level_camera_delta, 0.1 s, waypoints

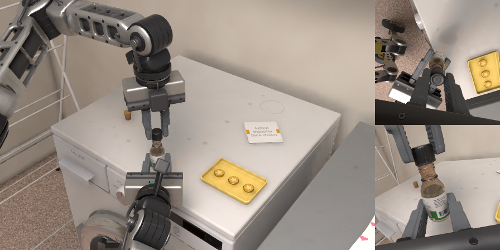R -65 589 684, 1 9 100, 100 0 -1, 30. L -64 508 680, 1 100 0, 95 -1 30, 22. Camera 667, 0 59 81, 100 0 0

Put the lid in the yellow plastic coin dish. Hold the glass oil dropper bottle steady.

R500500500500500500490 L519491502500500500490
